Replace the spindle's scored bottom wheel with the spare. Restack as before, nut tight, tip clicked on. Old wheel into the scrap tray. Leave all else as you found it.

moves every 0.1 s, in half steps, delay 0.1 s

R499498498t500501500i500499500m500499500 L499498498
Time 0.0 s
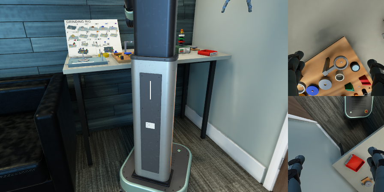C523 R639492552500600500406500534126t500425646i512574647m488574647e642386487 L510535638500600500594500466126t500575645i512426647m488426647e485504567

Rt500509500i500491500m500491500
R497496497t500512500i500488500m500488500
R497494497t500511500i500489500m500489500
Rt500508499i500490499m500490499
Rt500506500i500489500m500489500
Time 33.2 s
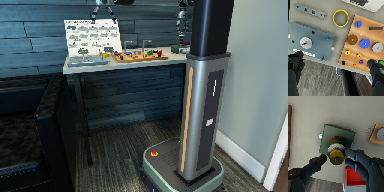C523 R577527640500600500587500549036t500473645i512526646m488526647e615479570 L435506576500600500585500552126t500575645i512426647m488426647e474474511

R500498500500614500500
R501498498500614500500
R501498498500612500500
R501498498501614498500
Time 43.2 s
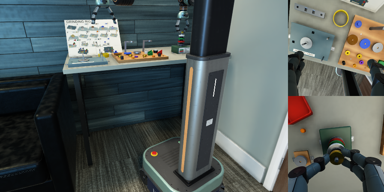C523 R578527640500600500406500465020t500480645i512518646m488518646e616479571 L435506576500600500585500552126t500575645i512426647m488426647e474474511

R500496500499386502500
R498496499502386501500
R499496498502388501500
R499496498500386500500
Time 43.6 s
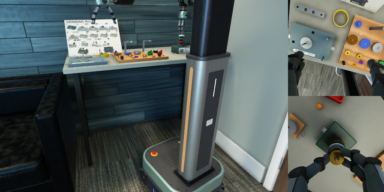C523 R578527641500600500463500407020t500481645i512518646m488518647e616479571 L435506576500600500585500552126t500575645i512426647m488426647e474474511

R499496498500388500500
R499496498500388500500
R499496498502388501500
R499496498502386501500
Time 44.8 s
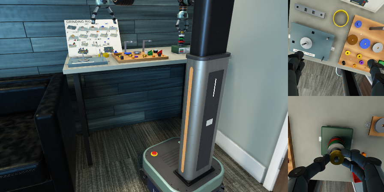C523 R577527640500600500586500552020t500481645i512518646m488518647e615479571 L435506576500600500585500552126t500575645i512426647m488426647e474474511

R501496498499386502500
R501496498499386502500t500512496i500490497m500490497
R501496498500388500500t500504499i500497499m500497499
R501496498500396500500t500499500i500501500m500501500
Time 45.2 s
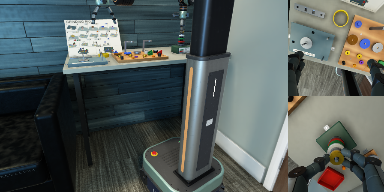C523 R578527640500600500520500598020t500481645i512518646m488518647e616479571 L435506576500600500585500552126t500575645i512426647m488426647e474474511

R501496498500432500500t500498500i500502500m500502500
Rt500497500i500503500m500503500
Rt500497500i500504500m500504500
R501498496500500500500t500496499i500505500m500506500
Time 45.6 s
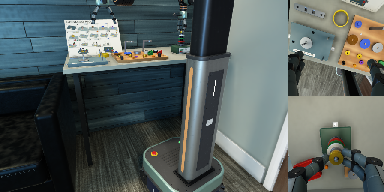C523 R578526640500600500470500595026t500477646i512520647m488520647e616479571 L435506576500600500585500552126t500575645i512426647m488426647e474474511

Rm500504500
hold
R501498498500508500500
R501498498500546500500
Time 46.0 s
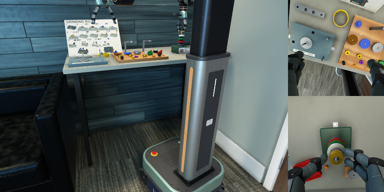C523 R578526640500600500470500595034t500473645i512525647m488525647e616479571 L435506576500600500585500552126t500575645i512426647m488426647e474474511

R499498498500588500500t500500501
R499498498500610500500
R499498498500612500500
R499498498501612498500
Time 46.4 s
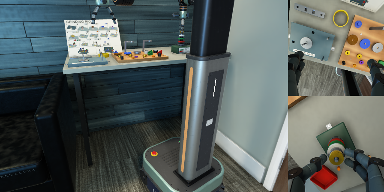C523 R577526640500600499523501597035t500473646i512525647m488525647e616479571 L435506576500600500585500552126t500575645i512426647m488426647e474474511

R499498498501614498500
R499498498502612501500
R501498498502612501500
R501496498500612500500
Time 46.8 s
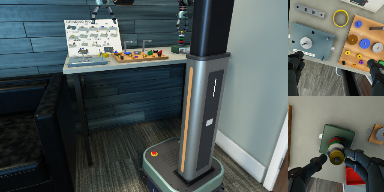C523 R577526640500600500587500549035t500473646i512525647m488525647e615479571 L435506576500600500585500552126t500575645i512426647m488426647e474474511

R500496500500612500500
R500498500500614500500
R501498498500612500500
R501498498500614500500
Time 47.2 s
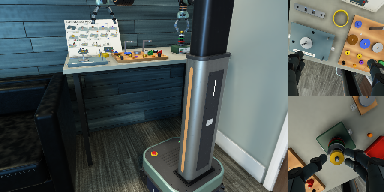C523 R577526640500600500595500470035t500473646i512525647m488525647e615479571 L435506576500600500585500552126t500575645i512426647m488426647e474474511

R502498499500614500500
R502498499500612500500
R502498499500614500500
R501498498501614498500
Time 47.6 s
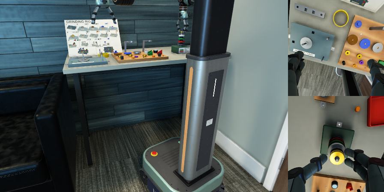C523 R577526641500600500542500409035t500473646i512525647m488525647e616479571 L435506576500600500585500552126t500575645i512426647m488426647e474474511

R501498496501612498500
R501496496500612500500
R503496497500614500500
R503498497500612500500
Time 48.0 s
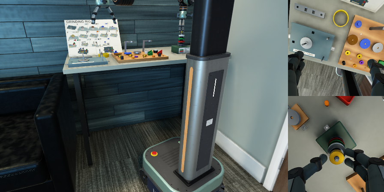C523 R578526641500600500461500408035t500473646i512525647m488525647e616479571 L435506576500600500585500552126t500575645i512426647m488426647e474474511

R501498496500614500500
R501498496500614500500
R501498496500612500500
R501498496500612500500
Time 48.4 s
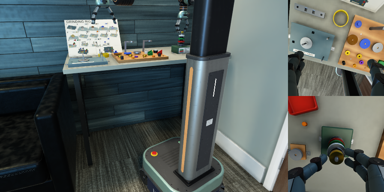C523 R578526640500600500406500466035t500473646i512525647m488525647e616479571 L435506576500600500585500552126t500575645i512426647m488426647e474474511

R499498496500614500500t500505500i500496500m500495500
R499498496501614498500t500506500i500495500m500494500
R499498496501606498500t500506500i500495500m500494500
R499496498502566501500t500506500i500495500m500494500
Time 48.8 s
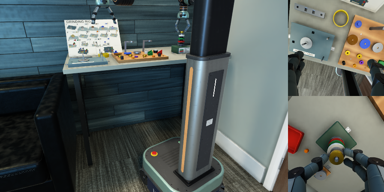C523 R578526640500600500412500547028t500477646i512523647m488522647e616479571 L435506576500600500585500552126t500575645i512426647m488426647e474474511

Rt500501500i500495500m500499500
R501498498500504500500i500495500
R501498498t500506498i500497499m500495498
Rt500513495i500494497m500490497
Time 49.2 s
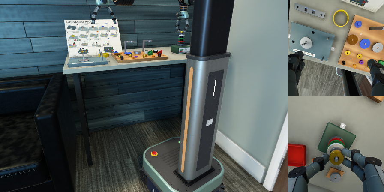C523 R578526640500600500429500570024t500478646i512519647m488520647e616479571 L435506576500600500585500552126t500575645i512426647m488426647e474474511

R501498498500492500500t500515495i500492497m500489497
R501498498500458500500i500492497m500491497
R501496498500422500500m500491497
R500496500500404500500i500491497
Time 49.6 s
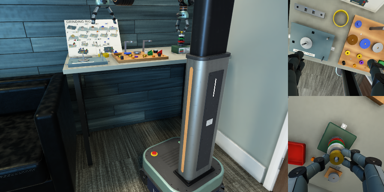C523 R578526640500600500421500561021t500480646i512518646m488518647e616479571 L435506576500600500585500552126t500575645i512426647m488426647e474474511

R500496500500400500500t500514495m500490497
R500496500500398500500
R500498500502400501500t500516494i500489496m500489496
R500498500500400500500m500488496
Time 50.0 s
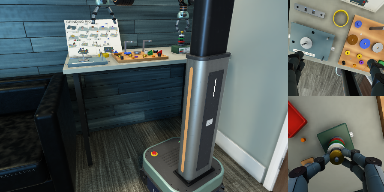C523 R578526640500600500400500493021t500480646i512519646m488518647e616479571 L435506576500600500585500552126t500575645i512426647m488426647e474474511

R498496499500400500500t500517493i500488496m500487496
R498498499500400500500
R498498499500400500500
R499496498500400500500m500487495
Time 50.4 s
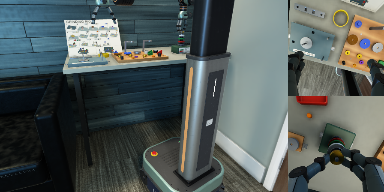C523 R578526641500600500431500428020t500481646i512519646m488518647e616479571 L435506576500600500585500552126t500575645i512426647m488426647e474474511

R499498498500398500500
R499498498500398500500
R499498498500400500500
R499498498500400500500
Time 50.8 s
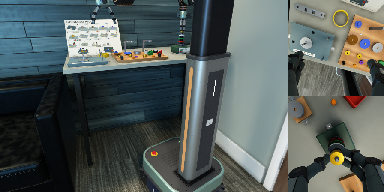C523 R578526641500600500498500400020t500481645i512519646m488518647e615479571 L435506576500600500585500552126t500575645i512426647m488426647e474474511

R499496498500406500500
R499494496500440500500
R499490496
R501492498
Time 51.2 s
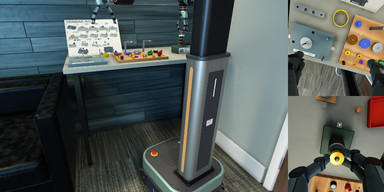C523 R577526641500600500556500417020t500481645i512519646m488518647e615479571 L435506576500600500585500552126t500575645i512426647m488426647e474474511

hold
hold
hold
R501480496
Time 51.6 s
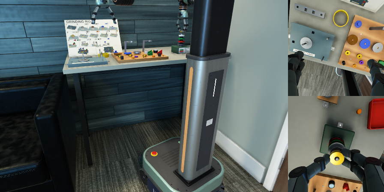C523 R577525641500600500557500418020t500481645i512519646m488518647e615479571 L435506576500600500585500552126t500575645i512426647m488426647e474474511

R501464496
R501460498
R502468494500502500500
R506484481500516500500
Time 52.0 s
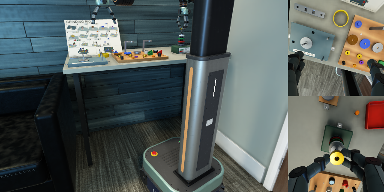C523 R578519641500600500557500418020t500481645i512519646m488518647e616478573 L435506576500600500585500552126t500575645i512426647m488426647e474474511

R512498466500530500500
R517510457500538500500
R517514457499538502500
R517520459500538500500
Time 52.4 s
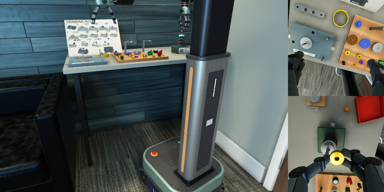C523 R580520634500600500538500407020t500481645i512519646m488518647e621478569 L435506576500600500585500552126t500575645i512426647m488426647e474474511

R516524461500538500500
R512526468500538500500
R509522476500538500500
R508520480500538500500
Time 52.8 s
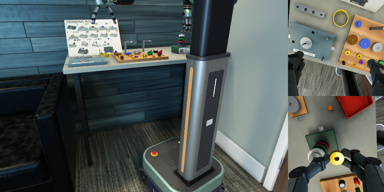C523 R583525627500600500511500401020t500481645i512519646m488518647e628479563 L435506576500600500585500552126t500575645i512426647m488426647e474474511

R508522481500538500500i500487495
R505524483500538500500
R505526485500538500500
R505530485500538500500
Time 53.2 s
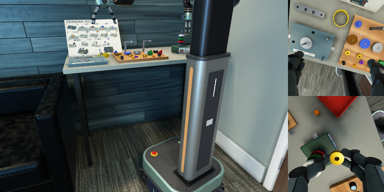C523 R584531624500600500482500402020t500481645i512518646m488518647e630480559 L435506576500600500585500552126t500575645i512426647m488426647e474474511

R505534485500538500500
R507538485500538500500
R507540483500538500500
R505538483502538501500
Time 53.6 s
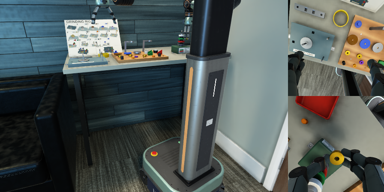C523 R586539621500600500455500411020t500481645i512518646m488518647e629481555 L435506576500600500585500552126t500575645i512426647m488426647e474474511

R505538485502538501500
R506536487500538500500
R507536485500538500500
R504530487500538500500
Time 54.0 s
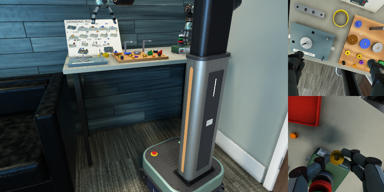C523 R587547618500600500431500427020t500481645i512518646m488518647e629483551 L435506576500600500585500552126t500575645i512426647m488426647e474474511

R503528490500536500500
R503534490500528500500
R503544489500518500500
R502548492502508501500
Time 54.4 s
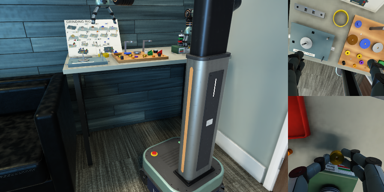C523 R587555616500600499416500445020t500481645i512518646m488518647e627484549 L435506576500600500585500552126t500575645i512426647m488426647e474474511

R502548494
R499530496
R501516498500500500500
R501508498
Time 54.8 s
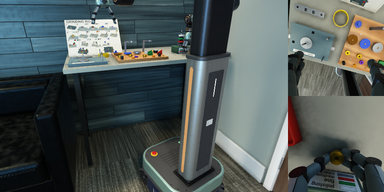C523 R588564616500600500415500447020t500481645i512518646m488518647e624485547 L435506576500600500585500552126t500575645i512426647m488426647e474474511

R501508498t500512496i500490497m500490497
Rt500504499i500497499m500496499
Rt500499500i500501500m500501500
Rt500498500i500502500m500502500
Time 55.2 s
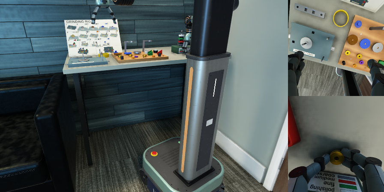C523 R588565616500600500415500447022t500480646i512519647m488519647e623485547 L435506576500600500585500552126t500575645i512426647m488426647e474474511

Rt500497500i500503500m500503500
Rt500496500i500504500m500504500
Rt500494500i500506500m500507500
Rt500494500i500504500m500505500
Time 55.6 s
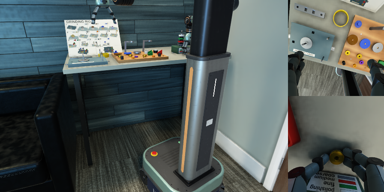C523 R588565616500600500415500447029t500476646i512523647m488522647e623485547 L435506576500600500585500552126t500575645i512426647m488426647e474474511

Rt500497500
hold
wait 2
R501484498t500493500i500508500m500508500
R501468498t500486500i500515500m500515500
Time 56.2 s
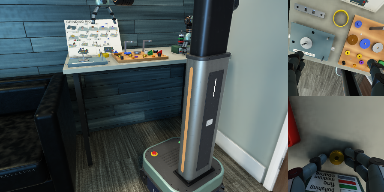C523 R588565616500600500415500447037t500472646i512526647m488526647e623485547 L435506576500600500585500552126t500575645i512426647m488426647e474474511

R498448506
R493432515
R487422529
R483422543
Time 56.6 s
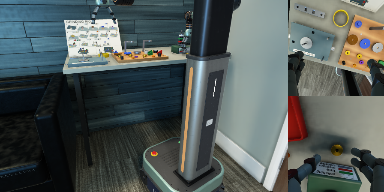C523 R587555617500600500415500447063t500459646i512539647m488539647e626484549 L435506576500600500585500552126t500575645i512426647m488426647e474474511

R479422554
R476424560
R475424561
R477432556
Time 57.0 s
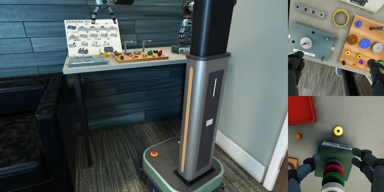C523 R583539628500600500415500447065t500458646i512540647m488541647e623482560 L435506576500600500585500552126t500575645i512426647m488426647e474474511

R480456546
R486486533
R492526519
R498556508
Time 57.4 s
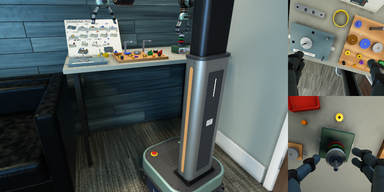C523 R578530639500600500415499447065t500458646i512540647m488541647e617479569 L435506576500600500585500552126t500575645i512426647m488426647e474474511

R498566499
R499556498
R501538496
R501524496
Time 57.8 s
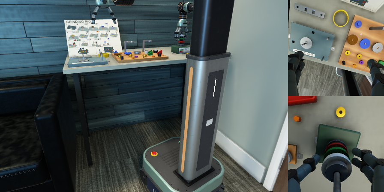C523 R578542640500600500415499447065t500458646i512540647m488541647e613481568 L435506576500600500585500552126t500575645i512426647m488426647e474474511

R501510498
hold
hold
Rt500504500i500496500m500496500
Rt500505500i500495500m500495500
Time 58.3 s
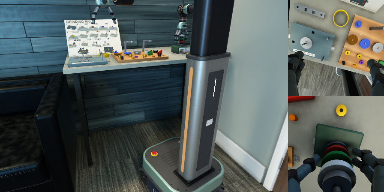C523 R578546640500600500415500447065t500458646i512540647m488541647e612481568 L435506576500600500585500552126t500575645i512426647m488426647e474474511

Ri500495500
Rt500505500i500495500m500495500
Rt500505500i500495500m500495500
Rt500506500i500495500m500495500
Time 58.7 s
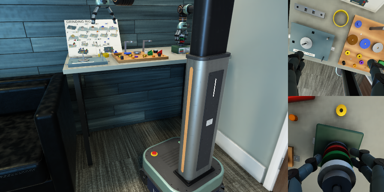C523 R578546640500600500415500447055t500463646i512535647m488536647e612481568 L435506576500600500585500552126t500575645i512426647m488426647e474474511

Rt500506500i500495500m500494500
Rt500501500i500499500m500494500
Rt500507498i500495499m500495499
Rt500514496i500490498m500491498
Rt500520494i500486497m500487496
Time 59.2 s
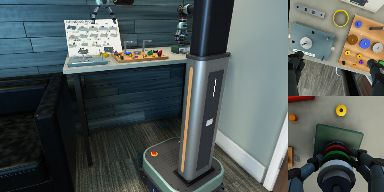C523 R578546640500600500415500447048t500467646i512532647m488531647e612481568 L435506576500600500585500552126t500575645i512426647m488426647e474474511

hold
Rt500519495i500485497m500485496
hold
hold
hold
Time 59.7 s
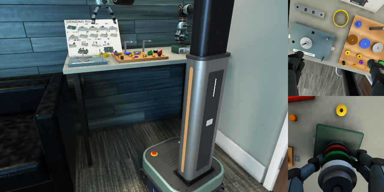C523 R578546640500600500415500447045t500469645i512531647m488531647e612481568 L435506576500600500585500552126t500575645i512426647m488426647e474474511

hold
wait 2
R501480498
R501462498
R501448498
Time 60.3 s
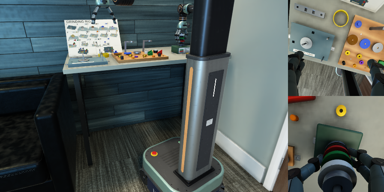C523 R578544640500600500415500447045t500469645i512531647m488531647e612481568 L435506576500600500585500552126t500575645i512426647m488426647e474474511

R501440496
R499436498
R499436498
R501438498
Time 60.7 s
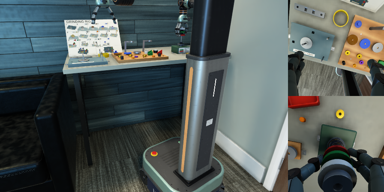C523 R578532640500600500415500447045t500469645i512531647m488531647e615480569 L435506576500600500585500552126t500575645i512426647m488426647e474474511

R501440498
R501450498
R500462494
R506472481
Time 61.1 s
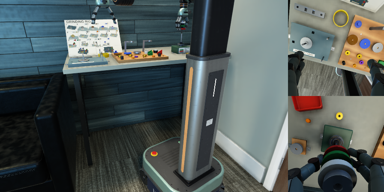C523 R578521640500600500415500447045t500469645i512531647m488531647e617478572 L435506576500600500585500552126t500575645i512426647m488426647e474474511

R512478466
R517496457
R518520455
R518536453
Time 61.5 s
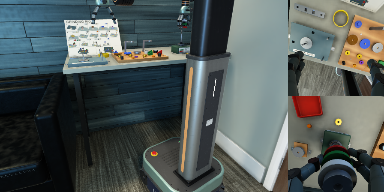C523 R580519634500600500415500447045t500469645i512531647m488531647e623478569 L435506576500600500585500552126t500575645i512426647m488426647e474474511

R518546453
R519550451
R517550451
R516546453
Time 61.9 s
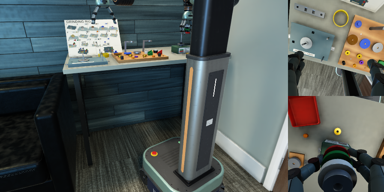C523 R584529624500600500415500447045t500469645i512531647m488531647e629479560 L435506576500600500585500552126t500575645i512426647m488426647e474474511

R515540458
R512532466
R507522477
R503510489
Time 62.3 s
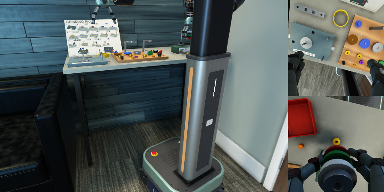C523 R587537616500600500415500447045t500469645i512531647m488531647e634480552 L435506576500600500585500552126t500575645i512426647m488426647e474474511

R502502494
hold
hold
R501514496
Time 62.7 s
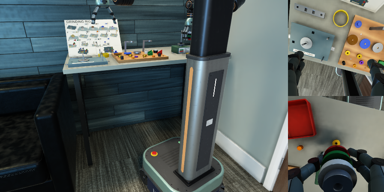C523 R587539616500600500415500447045t500469645i512531647m488531647e634480551 L435506576500600500585500552126t500575645i512426647m488426647e474474511

R501532496
R501550496
R499560498
R499566498
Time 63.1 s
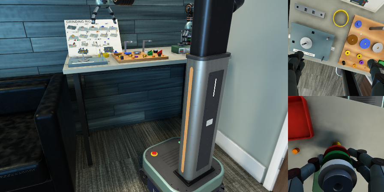C523 R588547615500600500415500447045t500469645i512531647m488531647e632482549 L435506576500600500585500552126t500575645i512426647m488426647e474474511

R499564498
R501552496
R501536498
R501522498
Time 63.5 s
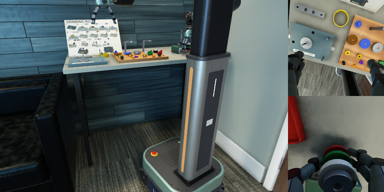C523 R588560615500600500415500447045t500469645i512531647m488531647e626484547 L435506576500600500585500552126t500575645i512426647m488426647e474474511

R501512498
R501506498
R501506498t500514497i500489498m500489498
R501504498t500505499i500496499m500496499
